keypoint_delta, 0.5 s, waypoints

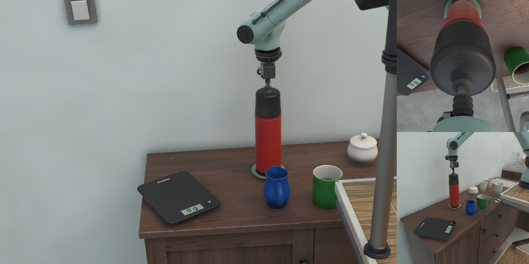R 154 676 1486, 0 100 0, 100 0 2, 0. Camera 947, -3 47 88, 100 6 0

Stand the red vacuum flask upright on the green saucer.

R500502500459501499539501501
